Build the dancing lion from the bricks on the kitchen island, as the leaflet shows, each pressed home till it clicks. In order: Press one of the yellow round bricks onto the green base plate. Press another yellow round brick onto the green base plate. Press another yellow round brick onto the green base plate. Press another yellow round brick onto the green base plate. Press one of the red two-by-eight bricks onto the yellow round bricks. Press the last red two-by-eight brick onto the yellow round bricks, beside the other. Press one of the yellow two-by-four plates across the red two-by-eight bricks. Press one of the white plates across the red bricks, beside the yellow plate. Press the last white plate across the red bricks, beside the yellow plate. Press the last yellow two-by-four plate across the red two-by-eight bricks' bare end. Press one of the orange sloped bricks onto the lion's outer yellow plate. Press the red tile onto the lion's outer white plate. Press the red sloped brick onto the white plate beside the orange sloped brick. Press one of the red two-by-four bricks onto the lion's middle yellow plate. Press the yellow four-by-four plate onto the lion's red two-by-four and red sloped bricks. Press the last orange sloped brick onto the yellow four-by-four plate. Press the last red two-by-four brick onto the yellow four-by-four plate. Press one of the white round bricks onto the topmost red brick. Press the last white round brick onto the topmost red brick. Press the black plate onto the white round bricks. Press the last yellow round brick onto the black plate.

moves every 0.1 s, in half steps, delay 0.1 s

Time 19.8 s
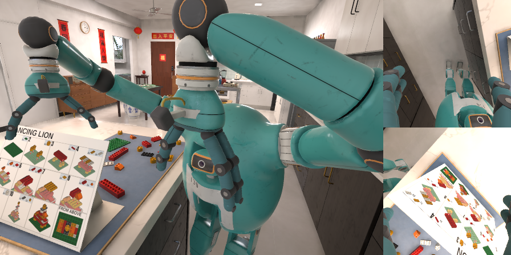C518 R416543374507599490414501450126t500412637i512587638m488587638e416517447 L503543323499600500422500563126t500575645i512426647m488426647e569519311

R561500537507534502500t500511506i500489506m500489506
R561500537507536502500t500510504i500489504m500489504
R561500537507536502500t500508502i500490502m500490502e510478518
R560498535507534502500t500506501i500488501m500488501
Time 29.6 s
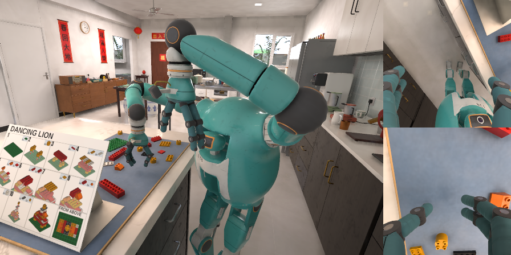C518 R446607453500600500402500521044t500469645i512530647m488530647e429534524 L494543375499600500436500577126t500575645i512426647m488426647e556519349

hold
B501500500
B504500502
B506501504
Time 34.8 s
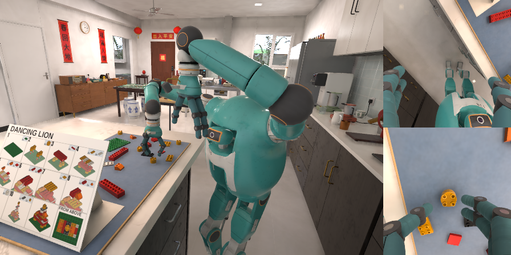C518 R457607480500600500404500529044t500469645i512530647m488530647e448534553 L499543395499600500443500582126t500575645i512426647m488426647e558519364

R497520500500502500500
R497524500500504500500
R500526500
R500522500t500504500i500495500m500495500
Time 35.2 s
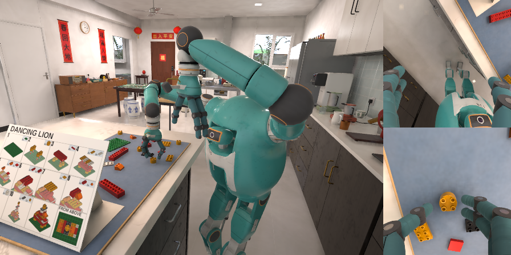C518 R456612480500600500405500532044t500469645i512530647m488530647e448536552 L499543395499600500443500582126t500575645i512426647m488426647e558519364

R500514500t500505500
R500508500t500505500i500495500m500495500
Rt500505500i500495500m500495500
Rt500505500i500495500m500495500
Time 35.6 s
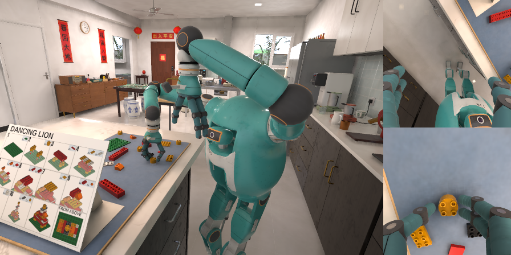C518 R456615480500600500405500532035t500473645i512525647m488525647e447538552 L499543395499600500443500582126t500575645i512426647m488426647e558519364

Rt500505500i500495500m500495500
Rt500505500i500495500m500495500
Rt500501500i500495500m500494500
Rt500505498i500496498m500495498
Rt500517493i500488495m500487495
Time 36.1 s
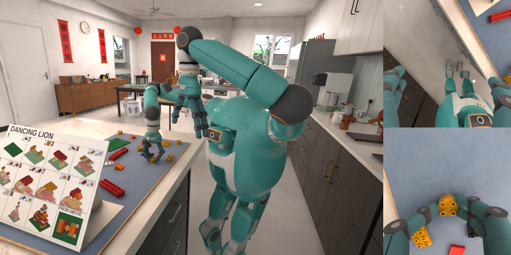C518 R457615480500600500405500532026t500478646i512520647m488521647e447538552 L499543395499600500443500582126t500575645i512426647m488426647e558519364

Rt500528487i500480492m500480492
Rt500530485i500478491m500478491
R500496500m500477490
R498490501
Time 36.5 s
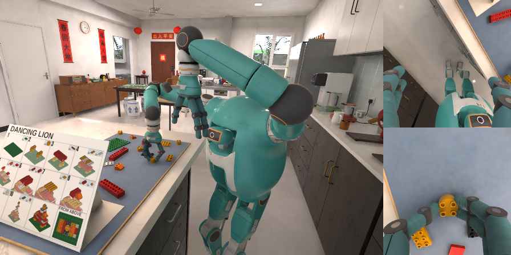C518 R457615480500600500405500532022t500480645i512519646m488519646e447538552 L499543395499600500443500582126t500575645i512426647m488426647e558519364

R493482504
R485476507500502500500i500478491
R469474516
R453476525500502500500
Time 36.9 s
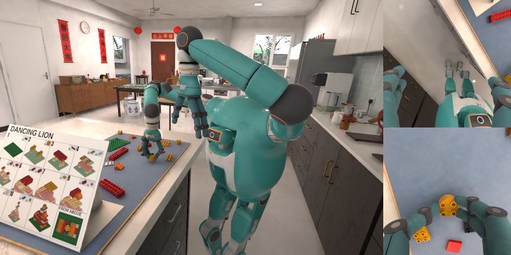C518 R455611481500600500405500532022t500480644i512519646m488519646e448536553 L499543395499600500443500582126t500575645i512426647m488426647e558519364

R434484534500504500500
R421494540500504500500
R415498545500506500500
R412498548502506499500e512496524
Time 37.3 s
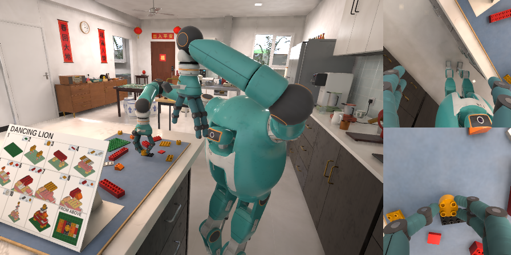C518 R441608488500600500406500535022t500480644i512519646m488519646e451535561 L499543395499600500443500582126t500575645i512426647m488426647e558519364

R410498546501504502500
R410498546501504502500
R412500548500506500500
R410500546500506500500
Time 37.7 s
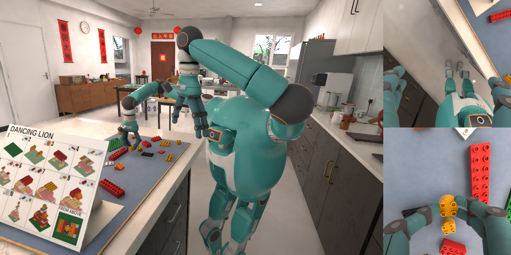C518 R422607498500600500408500538022t500480644i512519646m488519646e453535565 L499543395499600500443500582126t500575645i512426647m488426647e558519364

R410498546501504502500
R412500545501504502500
R415500542501506502500
R419502541
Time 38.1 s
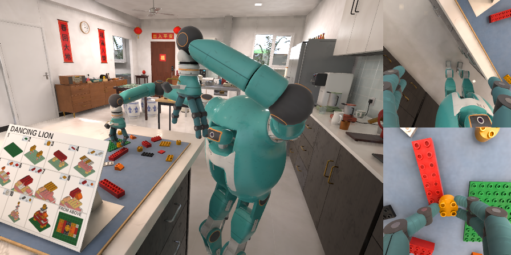C518 R402607509500600500409500542022t500480644i512519646m488519646e452538563 L499543395499600500443500582126t500575645i512426647m488426647e558519364

R432504535500504500500e488506474
R448506529
R466504516500502503500
R481506509
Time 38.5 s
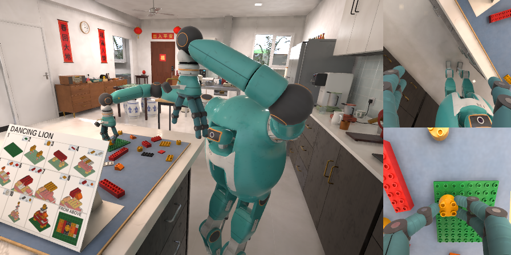C518 R387608517501600500410501544022t500480644i512519646m488519646e449540558 L499543395499600500443500582126t500575645i512426647m488426647e558519364

R493504504
hold
hold
R497504500501502502500
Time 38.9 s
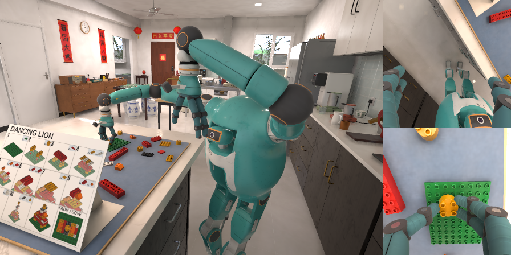C518 R385609518500600500411500545022t500480644i512519646m488519646e448541557 L499543395499600500443500582126t500575645i512426647m488426647e558519364

R496510501501504502500
R496514501501504502500
R497514500501504502500
R499510498
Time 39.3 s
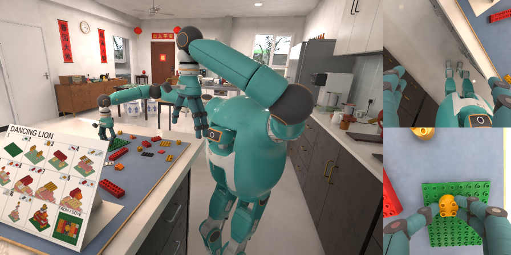C518 R384610518499600501412499547022t500480644i512519646m488519646e448542556 L499543395499600500443500582126t500575645i512426647m488426647e558519364

hold
hold
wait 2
R500502500
hold
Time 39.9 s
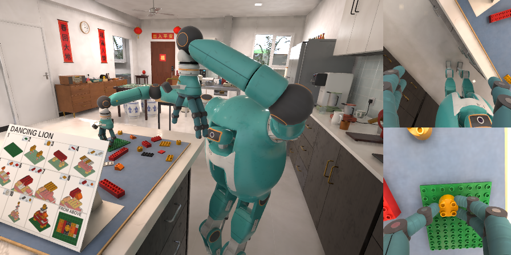C518 R384612518499600501412498548022t500480644i512519646m488519646e448542556 L499543395499600500443500582126t500575645i512426647m488426647e558519364

R500506500
R500512500
R500516500
R500520500
